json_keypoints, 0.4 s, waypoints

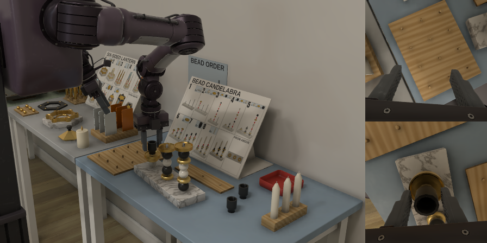R 427 9 108, 1 0 -100, 96 -27 0, 42. L 393 247 197, 38 -23 -90, -51 -86 0, 70. Base. Camera -393 -1138 709, 60 72 -34, 77 -64 0
{"right": {"points": [426.6, 8.7, 228.2, 397.4, 17.2, 108.1, 457.1, 0.7, 108.4]}, "left": {"points": [347.1, 274.7, 304.8, 370.0, 208.4, 197.5, 415.8, 286.0, 197.2]}, "base": [0.0, 0.0, 0.000]}

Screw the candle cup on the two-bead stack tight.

{"right": {"points": [426.9, 8.6, 228.8, 401.3, -8.6, 108.8, 452.5, 26.2, 108.9]}, "left": {"points": [347.0, 274.1, 305.3, 369.9, 207.9, 198.0, 415.7, 285.5, 197.7]}, "base": [0.5, -0.3, 0.000]}
